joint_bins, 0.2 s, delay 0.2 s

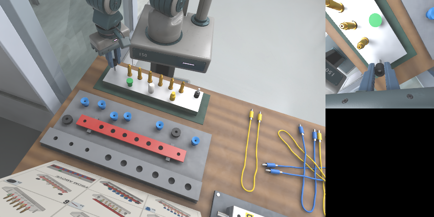R joints 25 3 1 137 0 40 -77, 346 -126 68, 0 0 -100, 79 -61 0, 17. Torso joints 474. Camera 812 80 588, -53 -2 -85, -18 98 9

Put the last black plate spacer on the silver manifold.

128 130 128 129 128 124 128 16 128
